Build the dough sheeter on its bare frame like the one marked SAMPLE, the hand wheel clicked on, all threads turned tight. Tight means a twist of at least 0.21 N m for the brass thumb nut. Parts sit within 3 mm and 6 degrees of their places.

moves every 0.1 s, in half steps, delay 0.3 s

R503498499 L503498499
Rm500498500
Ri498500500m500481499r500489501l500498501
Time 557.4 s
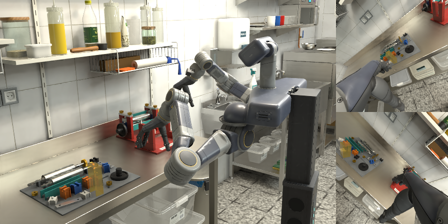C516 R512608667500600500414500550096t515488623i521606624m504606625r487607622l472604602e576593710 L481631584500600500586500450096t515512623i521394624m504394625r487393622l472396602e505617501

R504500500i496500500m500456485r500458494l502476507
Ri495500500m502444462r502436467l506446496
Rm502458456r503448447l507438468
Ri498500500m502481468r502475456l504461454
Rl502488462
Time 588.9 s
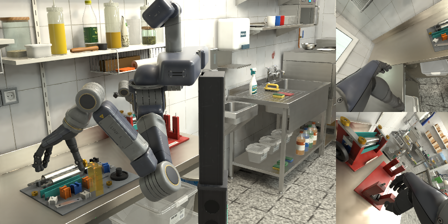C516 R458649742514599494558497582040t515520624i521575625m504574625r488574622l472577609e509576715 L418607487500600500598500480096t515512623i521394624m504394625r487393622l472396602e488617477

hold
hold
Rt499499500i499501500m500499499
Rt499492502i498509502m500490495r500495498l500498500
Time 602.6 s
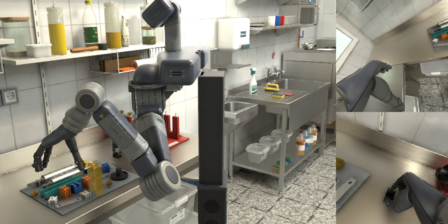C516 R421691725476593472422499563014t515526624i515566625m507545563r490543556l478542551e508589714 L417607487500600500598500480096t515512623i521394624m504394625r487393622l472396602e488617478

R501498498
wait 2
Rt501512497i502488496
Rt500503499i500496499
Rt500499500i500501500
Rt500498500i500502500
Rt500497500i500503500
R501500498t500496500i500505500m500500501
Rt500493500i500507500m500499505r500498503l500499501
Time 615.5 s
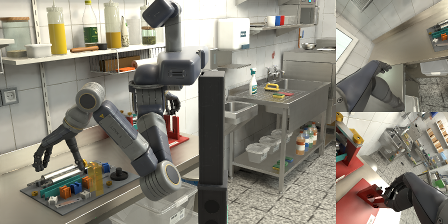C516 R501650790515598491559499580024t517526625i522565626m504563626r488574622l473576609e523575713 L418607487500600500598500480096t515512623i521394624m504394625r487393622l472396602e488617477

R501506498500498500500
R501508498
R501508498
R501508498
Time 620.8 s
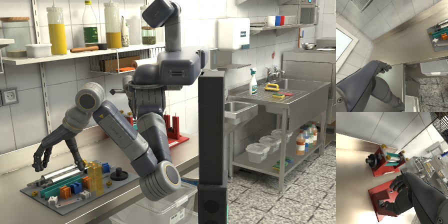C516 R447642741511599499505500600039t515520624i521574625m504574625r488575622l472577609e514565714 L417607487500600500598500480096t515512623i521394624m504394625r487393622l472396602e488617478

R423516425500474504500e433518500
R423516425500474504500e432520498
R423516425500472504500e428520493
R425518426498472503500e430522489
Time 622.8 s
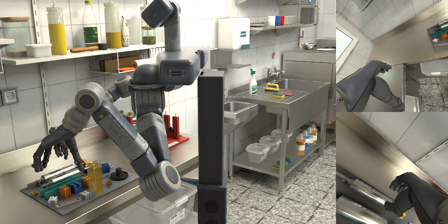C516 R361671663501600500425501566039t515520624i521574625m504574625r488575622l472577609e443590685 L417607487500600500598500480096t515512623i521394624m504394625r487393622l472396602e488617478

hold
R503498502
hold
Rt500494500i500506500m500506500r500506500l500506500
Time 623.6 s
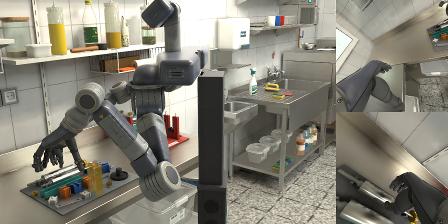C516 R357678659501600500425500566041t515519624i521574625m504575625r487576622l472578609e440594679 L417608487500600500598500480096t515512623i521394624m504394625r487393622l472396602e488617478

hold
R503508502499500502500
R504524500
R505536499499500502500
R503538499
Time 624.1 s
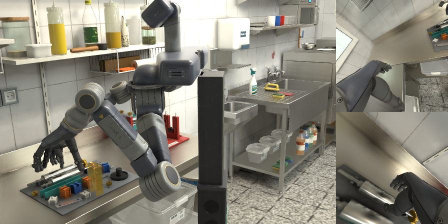C516 R357678659501600500425500566051t515514624i521579625m504580625r487580622l472583609e440594679 L417607487500600500598500480096t515512623i521394624m504394625r487393622l472396602e488617478

R503534502
R503526502
R504516500
R502504501
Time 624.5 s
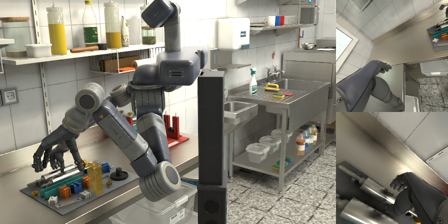C516 R358685659500600499425500566051t515514624i521579625m504580625r487580622l472583609e440599677 L417608487500600500598500480096t515512623i521394624m504394625r487393622l472396602e488617478

hold
hold
Rt500506500i500496500m500496500r500496500l500496500
Ri500495500m500495500r500495500
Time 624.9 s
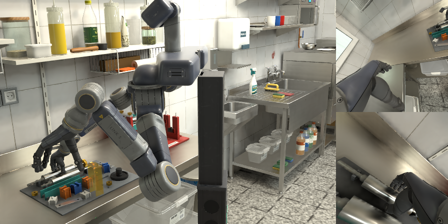C516 R358689659499600499425500566051t515514624i521579625m504580625r487580622l472583609e440601675 L417608487500600500598500480096t515512623i521394624m504394625r487393622l472396602e488617478

Rt500506500m500495500r500495500l500496500
Rt500499500i500496500m500495500r500495500l500496500
Rt500499500i500496500m500495500r500494500l500496500
Ri500496500m500495500r500494500l500495500
Ri500496500m500495500r500494500l500495500
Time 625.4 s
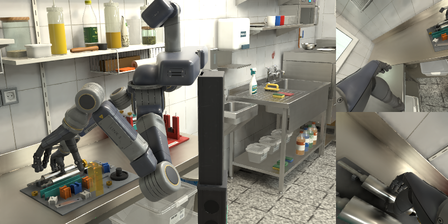C516 R358689659499600499425500566042t515518625i521575625m504575625r487576622l472579609e440601675 L417608487500600500598500480096t515512623i521394624m504394625r487393622l472396602e488617478

Ri500496500m500495500r500494500l500495500
Ri500496500m500499500r500499500l500495500
Ri500496500l500495500
Rt500503499i501500500m500499499r500498499l500494500
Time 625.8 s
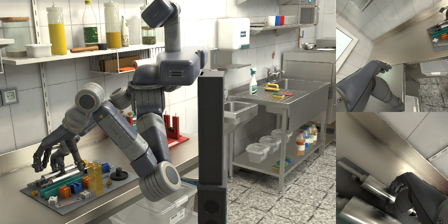C516 R357689659499600499425500566039t515516625i521570625m504570626r487569622l472573609e440601675 L417608487500600500598500480096t515512623i521394624m504394625r487393622l472396602e488617477

Rt501521496i500492498m500493498r500496499
Rt503538488i500483494m500489496r500495498
Rt505549480i499475491m501485495r501493498
R503496502m501485494r501492498l501498499
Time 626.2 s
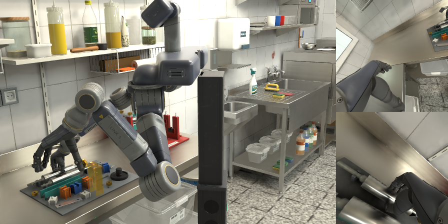C516 R357689659499600499425500566038t515516625i521568625m504569626r487568622l472567609e440601675 L417608487500600500598500480096t515512623i521394624m504394625r487393622l472396602e488617478

R503474502t505548480i499474490m501484494r501493498l501496499e496482507
R502450504t505547480
R510426515r500492498l500498500
R525418528500498500500t504548479
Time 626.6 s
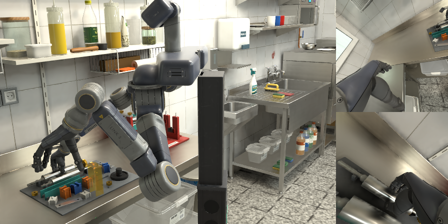C516 R358689659500600499425500566033t515520624i521567625m504568625r488568622l472564609e440601676 L417608487500600500598500480096t515512623i521394624m504394625r487393622l472396602e488617478

R541428549500494500500e534456568
R551452564500494500500e545462570
R549482563500496500500e546480557
R538502550500496500500e539500537
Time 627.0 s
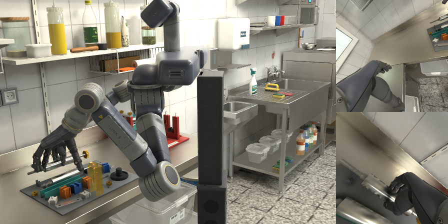C516 R361674663499600499424500565033t517519624i522567625m505567625r487566622l473562609e443594684 L417608487500600500598500480096t515512623i521394624m504394625r487393622l472396602e489617478

R522506526e520504517
Re504498505
R504496498
Rt502548479r501492498
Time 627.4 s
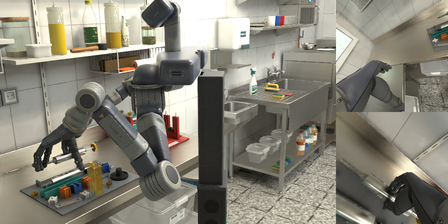C516 R370672675499600500422499562033t517519624i522567625m505567625r487566622l473562609e453589696 L417607487500600500598500480096t515512623i521394624m504394625r487393622l472396602e488617478

B500500499
B501503490
B502509473
B504514455
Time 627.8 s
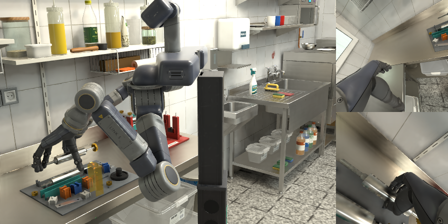C516 R370672675499600500422500562033t517519624i522567625m505567625r487566622l473562609e454589697 L417608487500600500598500480096t515512623i521394624m504394625r487393622l472396602e488617477

R499496497 B505518444
B506519441
B506518445
B504514456
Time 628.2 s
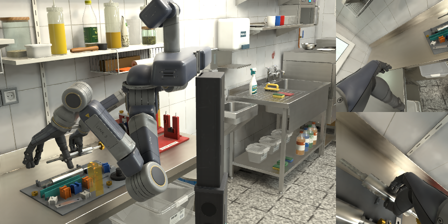C516 R378672685499600500428499570033t517519624i522567625m505567625r488566622l473562609e461589698 L407607493500600500596500470096t515512623i521394624m504394625r487393622l472396602e479617476

Rt501548479l501500500 B502508473
hold
hold
hold
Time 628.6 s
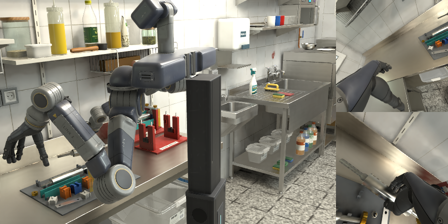C516 R390673697499600500439500580033t517519624i522567625m505567625r488566622l473562609e475589698 L389608503501600500590499456096t515512623i521394624m504394625r487393622l472396602e457617476

hold
hold
hold
hold
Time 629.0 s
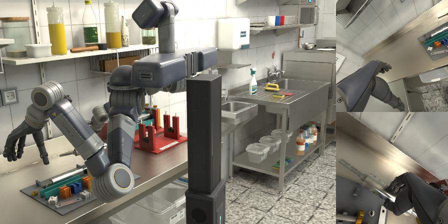C516 R391672698499600500440499580033t517519624i522567625m505567625r488566622l473562609e477589698 L390607504500600500590500456096t515512623i521394624m504394625r487393622l472396602e456617476

hold
hold
R508460502
R514424508500498500500
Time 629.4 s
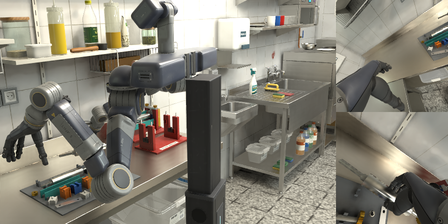C516 R390672698499600500440500580033t517519624i522567625m505567625r488566622l473562609e477589698 L389608504500600500590500456096t515512623i521394624m504394625r487393622l472396602e455617476

R526404520500496500500e539444525
R541404529500494500500e549436526
R556412542500494500500e566440527
R569424549500494500500e582452522
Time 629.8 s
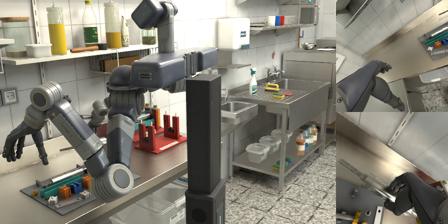C516 R392663699499600500439499579033t517519624i522567625m505567625r488567622l473562609e480585700 L389608504500600500590500456096t515512623i521394624m504394625r487393622l472396602e455617476

R578438557500492500500e594458518
R580450561498492499500t500548479i498473489r501491497l499499500e593464510
R583464564498492499500e591468502
R586470564500492500500e591472495
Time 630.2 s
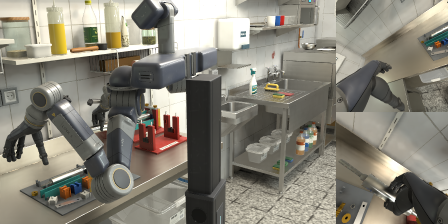C516 R405645708499600501435499576033t517519624i522567625m505567625r488566622l473562609e494573705 L389607504500600500590500456096t515512623i521394624m504394625r487393622l472396602e455617476

R587476565500492500500e594480490
R587482565500490500500e582486485
R587490565500490500500e576492481
R589494566501492498500t504549479l501499500e572500479
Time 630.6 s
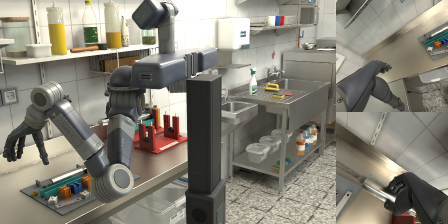C516 R423639722499600500431500572033t515518624i526565625m505566625r488567622l473563609e516566706 L389607504500600500590500456096t515512623i521394624m504394625r487393622l472396602e455617476

R589498566501492498500e566508478
R587502565500492500500e562514476
R586506564500492500500e555524477
R586508564503492499500e544530479
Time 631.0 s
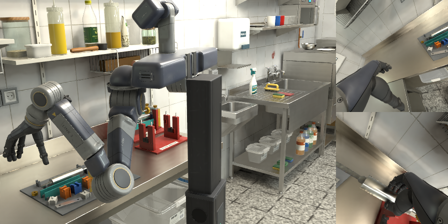C516 R442638737500600500426500568033t515518624i526565625m505566625r488567622l473563609e534565702 L389607504500600500590500456096t515512623i521394624m504394625r487393622l472396602e455617476

R587514562501492498500i493474488m500486494e539542481
R587518562501492498500e527546486
R584524563501492498500t505549478e516548488
R580534558501494498500t505549479i496474489e507552492
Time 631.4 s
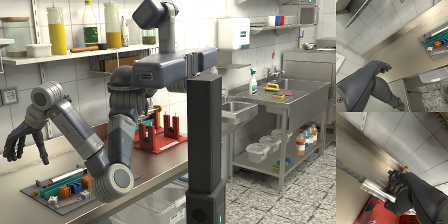C516 R461641751500600500423500563033t515518624i526565625m505566625r488567622l473563609e546570696 L389607504500600500590500456096t515512623i521394624m504394625r487393622l472396602e455617476

R565552547502496501500e499554495
R548572533i499475490l499498500e490558497
R525582517i505477492r501496499l499499500e482556499
R508586502e479550500
